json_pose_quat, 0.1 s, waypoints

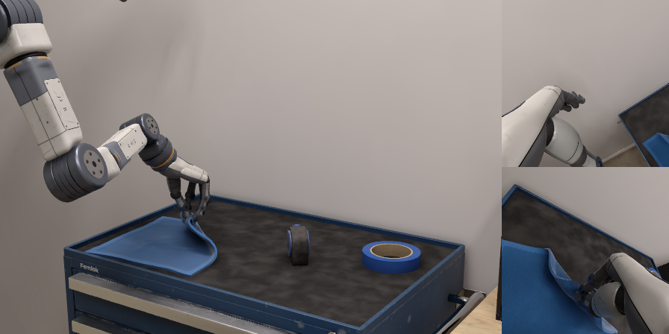R 422 -253 65, 3 -1 -100, 93 -36 3, 0, tips 13 46 123, 21 44 123, 3 55 128, -13 47 122, -27 49 110. L 488 -95 504, 0 0 -100, -100 0 0, 96, tips 15 12 123, 21 -106 124, 4 -106 125, -13 -107 122, -28 -104 102. Camera -861 -1299 611, 79 55 -26, 57 -82 -1
{"right": {"position": [0.422, -0.253, 0.065], "rotation": [0.013, 0.824, 0.567, 0.008], "gripper": 0.000, "thumb": [0.013, 0.046, 0.123], "index": [0.021, 0.044, 0.123], "middle": [0.003, 0.055, 0.128], "ring": [-0.013, 0.047, 0.122], "little": [-0.027, 0.049, 0.110]}, "left": {"position": [0.488, -0.095, 0.504], "rotation": [0.001, 0.708, -0.707, 0.000], "gripper": 0.096, "thumb": [0.015, 0.012, 0.123], "index": [0.021, -0.106, 0.124], "middle": [0.004, -0.106, 0.125], "ring": [-0.013, -0.107, 0.122], "little": [-0.028, -0.104, 0.102]}}

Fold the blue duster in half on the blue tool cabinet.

{"right": {"position": [0.348, -0.216, 0.076], "rotation": [0.009, 0.733, 0.680, 0.015], "thumb": [0.020, 0.079, 0.104], "index": [0.018, 0.027, 0.114], "middle": [0.005, 0.038, 0.119], "little": [-0.027, 0.050, 0.110]}, "left": {"position": [0.488, -0.096, 0.504]}}
